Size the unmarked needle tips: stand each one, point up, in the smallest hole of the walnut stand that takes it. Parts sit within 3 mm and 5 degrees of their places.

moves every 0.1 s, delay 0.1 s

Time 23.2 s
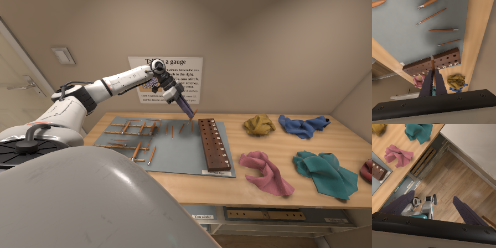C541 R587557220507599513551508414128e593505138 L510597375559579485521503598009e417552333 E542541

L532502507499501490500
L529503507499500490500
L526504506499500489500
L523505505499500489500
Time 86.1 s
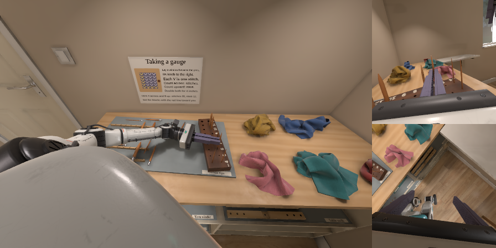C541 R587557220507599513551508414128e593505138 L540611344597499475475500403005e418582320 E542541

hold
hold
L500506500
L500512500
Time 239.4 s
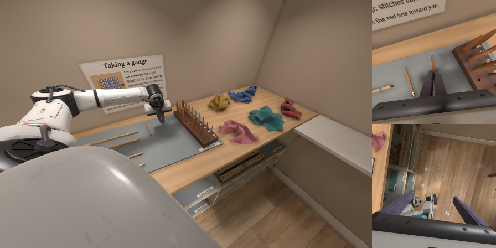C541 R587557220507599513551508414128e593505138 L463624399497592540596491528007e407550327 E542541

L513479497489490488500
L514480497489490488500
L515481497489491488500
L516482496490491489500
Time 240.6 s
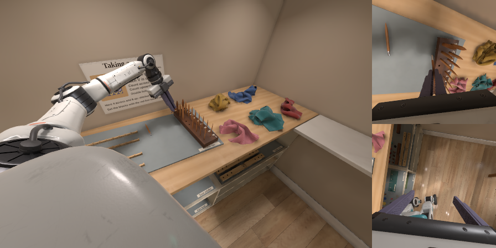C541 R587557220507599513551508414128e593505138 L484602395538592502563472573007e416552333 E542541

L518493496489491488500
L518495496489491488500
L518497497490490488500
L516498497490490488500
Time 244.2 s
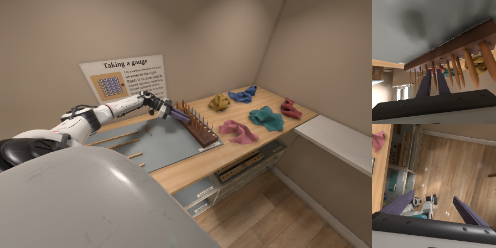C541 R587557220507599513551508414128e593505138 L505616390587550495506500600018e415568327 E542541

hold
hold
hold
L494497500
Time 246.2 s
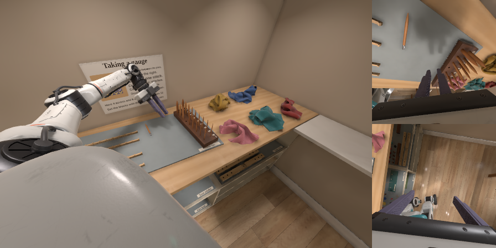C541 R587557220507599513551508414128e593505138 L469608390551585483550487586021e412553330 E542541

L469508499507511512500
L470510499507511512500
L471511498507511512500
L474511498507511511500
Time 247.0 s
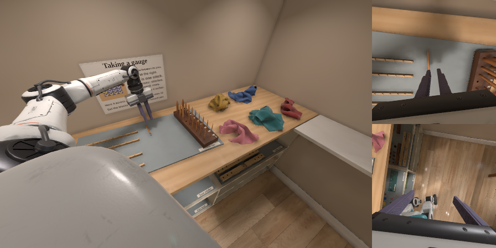C541 R587557220507599513551508414128e593505138 L446618389513599493579494561021e405548326 E542541

L489514500507510511500
L494511500504506506500
L497509500501502502500
L499507500
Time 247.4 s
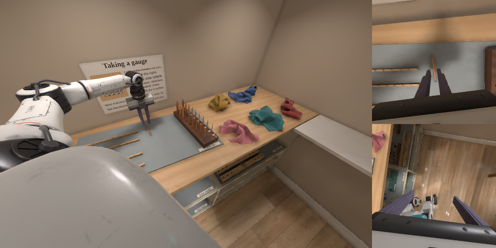C541 R587557220507599513551508414128e593505138 L442623389500600500586500551021e403547325 E542541

L500505500
hold
hold
hold
L500512499
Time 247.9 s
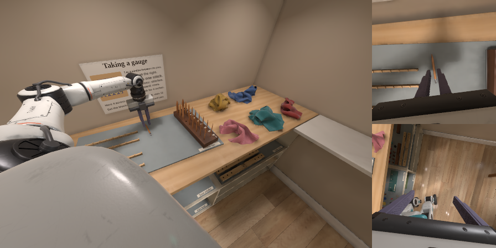C541 R587557220507599513551508414128e593505138 L441625389500600500586500551021e403547325 E542541

L500523500
L500524500
L499517500
L500510500
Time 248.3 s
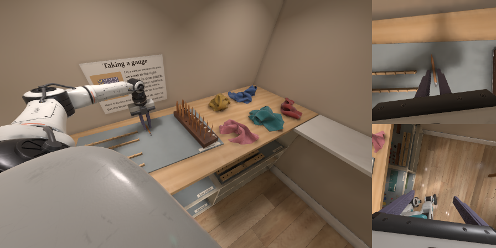C541 R587557220507599513551508414128e593505138 L441632389500600499586500551021e404549326 E542541

L500505501
L500502500
hold
hold
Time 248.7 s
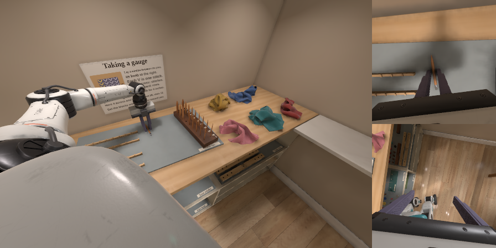C541 R587557220507599513551508414128e593505138 L441635389500600500586500551021e405550326 E542541

L500501500500500500479
hold
hold
hold
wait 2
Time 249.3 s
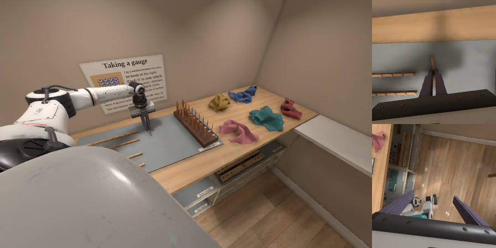C541 R587557220507599513551508414128e593505138 L441635389500600500586500551008e405550326 E542541

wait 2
L500497500
L501492500501500499500
L502486501503504495500
L504482501505508490500
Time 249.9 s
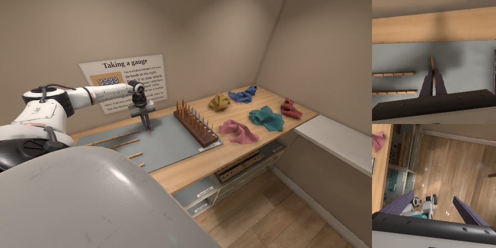C541 R587557220507599513551508414128e593505138 L442633389501600501587498550008e404549325 E542541

L506480501507509488500
L508480501507510487500
L510482502507511487500
L512482502507512488500
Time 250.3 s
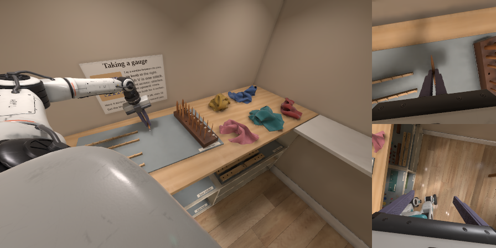C541 R587557220507599513551508414128e593505138 L444625389517598509591481538008e397538320 E542541

L513483502507512488500
L514483502507512489500
L515483503508512489500
L516484503509512490500
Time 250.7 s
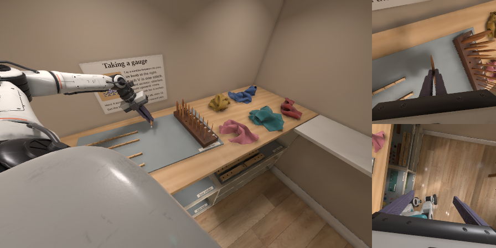C541 R587557220507599513551508414128e593505138 L451617390538591515590460515008e394531317 E542541

L518485503509513491500
L519485503509514491500
L519486503509513492500
L520487503509513492500
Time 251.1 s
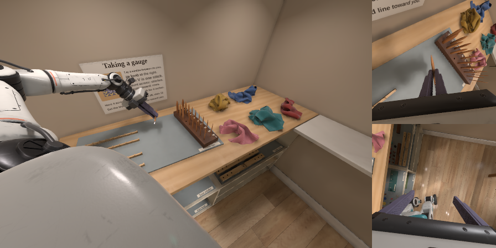C541 R587557220507599513551508414128e593505138 L458610392554582518584447491008e393530315 E542541

L521488503510513492500
L521489503511513493500
L521489503511513494500
L521490503512512494500
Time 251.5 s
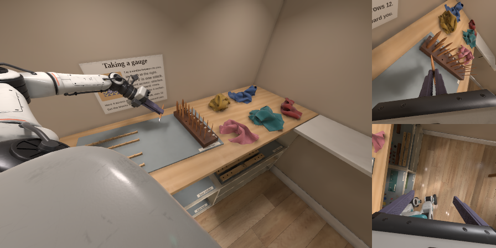C541 R587557220507599513551508414128e593505138 L468605393566573518574442466008e393532316 E542541

L521491503512511494500
L521492503513511494500
L521492504514511495500
L521494503514510495500
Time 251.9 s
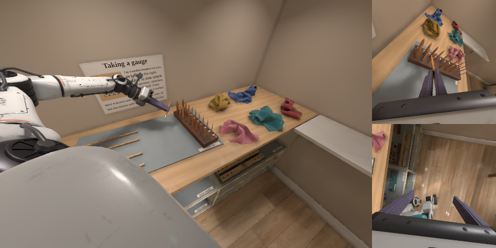C541 R587557220507599513551508414128e593505138 L477601395575563519561444443008e395535317 E542541

L520495503514509495500
L520495503515508494500
L519497503515508494500
L518498503515507494500
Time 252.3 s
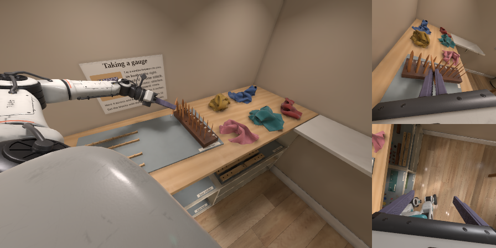C541 R587557220507599513551508414128e593505138 L486599396583552521548455425008e396538319 E542541

L518499503516506493500
L517501502516506493500
L515501502516505492500
L514502502515504492500
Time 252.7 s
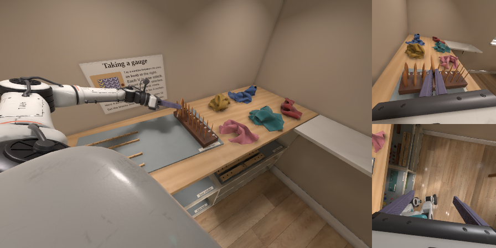C541 R587557220507599513551508414128e593505138 L494598397589538523536470412008e399542321 E542541

L513504502515503491500
L512505502515503490500
L510506502515503489500
L509507502515502489500
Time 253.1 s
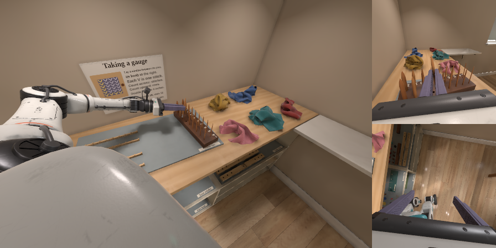C541 R587557220507599513551508414128e593505138 L499600398595519525528486405008e402548324 E542541

L507509501513501490500
L504510501511501491500e515523504
L502509500506500494500e512516504
L502507500
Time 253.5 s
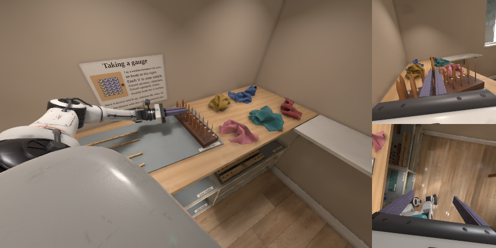C541 R587557220507599513551508414128e593505138 L501604398597501525525500403008e409559327 E542541

L501506500500500500500
L500504500
hold
L500501500
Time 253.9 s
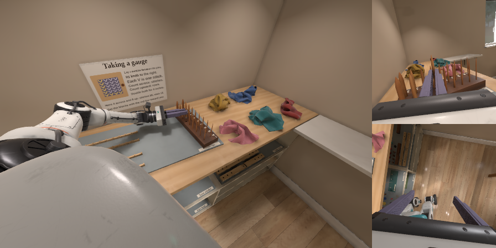C541 R587558220507599513551508414128e593505138 L502607398597500525525500403008e411562327 E542541

hold
hold
L500505500
L500509500501500500500
L500509500
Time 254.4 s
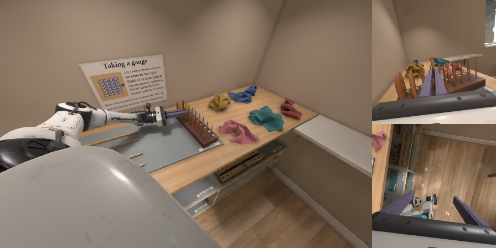C541 R587558220507599513551508414128e593505138 L502608398597500525525500403008e411562327 E542541

L500507500
L500507500
L500507500
L500505500
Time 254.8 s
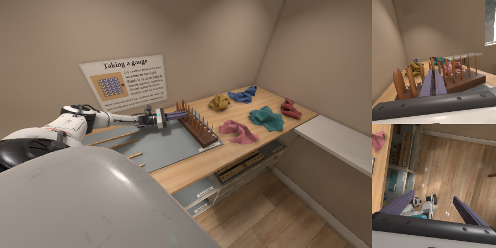C541 R587558220507599513551508414128e593505138 L502611398597500525525501403008e413565327 E542541

hold
hold
hold
L500507500
L500513500
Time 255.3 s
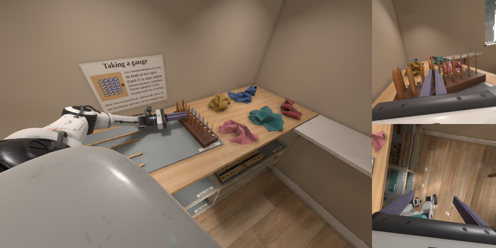C541 R587558220507599513551508414128e593505138 L502612398597500525525501403008e413566327 E542541

L500512500
L500507500500500499511
L500503500
hold
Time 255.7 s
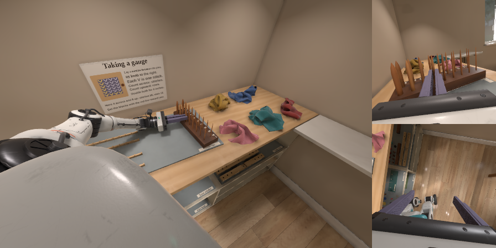C541 R587558220507599513551508414128e593505138 L502617398597499525525501403008e416570327 E542541

hold
hold
hold
hold
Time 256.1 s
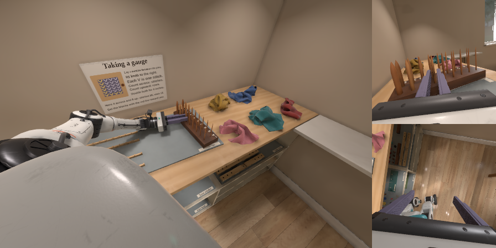C541 R587558220507599513551508414128e593505138 L502617398597499525525500403019e416570327 E542541

L494500499
L487500497
L481500495
L478499494
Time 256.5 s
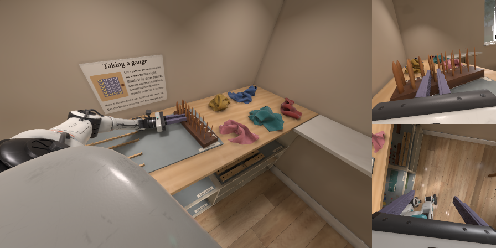C541 R587558220507599513551508414128e593505138 L499617398597499525525500403019e415569327 E542541

L480494494
L484487493
L486475487
L487465481500500500540
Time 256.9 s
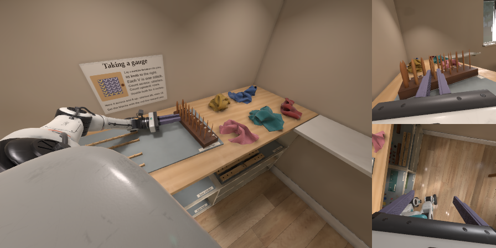C541 R587558220507599513551508414128e593505138 L491614395597499525525500403019e409564325 E542541

L492462477500501500540
L499463476500501500540
L507469479500501500540
L513477484500501500540
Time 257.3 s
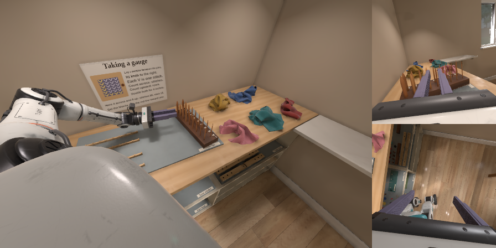C541 R587558220507599513551508414128e593505138 L487601387597499525525500403025e398546321 E542541

L516487492501501499523
L514496498
L508500500500500500500
hold
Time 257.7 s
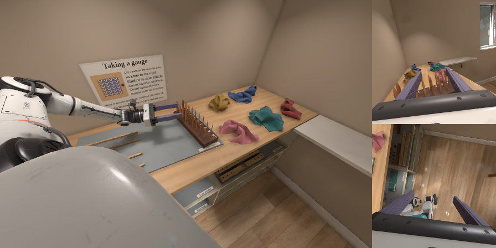C541 R587558220507599513551508414128e593505138 L493592381597499525525501403080e397541320 E542541

hold
hold
hold
hold
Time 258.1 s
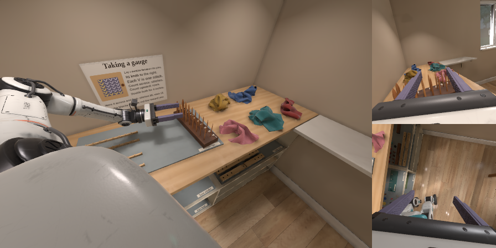C541 R587558220507599513551508414128e593505138 L494592381597499525525501403080e397541320 E542541

hold
hold
hold
hold
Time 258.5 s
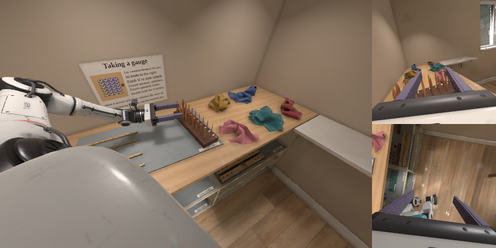C541 R587558220507599513551508414128e593505138 L494592381597499525525501403080e397541320 E542541

hold
hold
hold
hold
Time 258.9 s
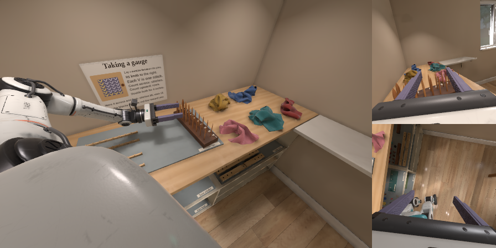C541 R587558220507599513551508414128e593505138 L494592381597499525525501403080e397541320 E542541

done
